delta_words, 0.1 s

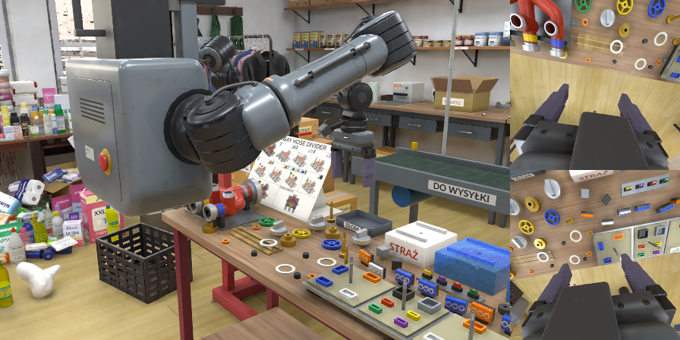R 243 331 1168, 0 100 0, 59 0 -81, 94. L -84 295 1363, 0 100 0, 59 0 -80, 94. Base. Camera 606, 0 25 97, 100 2 0

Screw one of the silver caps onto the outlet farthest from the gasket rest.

R right 0 L right 12 down 19 away 20 tipaway 0 close 40
